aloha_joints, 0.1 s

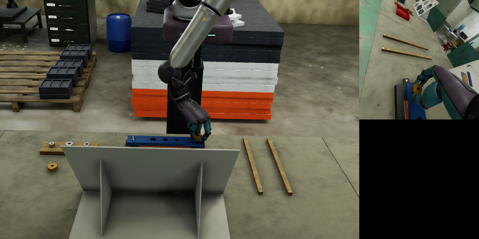R joints -19 73 -38 98 -69 -62 39, 534 25 76, 0 0 -100, 60 80 0, 24, tips 15 27 124, 24 66 125, 6 66 125, -10 43 56, -22 42 51. Torso joints 862. Base. Camera 1648 -75 771, -87 3 -49, 1 100 4
[-0.340, 1.271, -0.655, 1.712, -1.210, -1.075, 0.687, 0.25, 0.015, 0.027, 0.124, 0.024, 0.066, 0.125, 0.006, 0.066, 0.125, -0.010, 0.043, 0.056, -0.022, 0.042, 0.051, 0.862, 0.000, 0.000, 0.000]

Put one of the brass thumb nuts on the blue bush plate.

[-0.466, 1.202, -0.578, 1.906, -0.661, -0.742, 0.852, 0.10, 0.017, 0.045, 0.119, 0.023, 0.058, 0.123, 0.006, 0.060, 0.123, -0.010, 0.043, 0.056, -0.022, 0.042, 0.051, 0.862, 0.000, 0.000, 0.000]
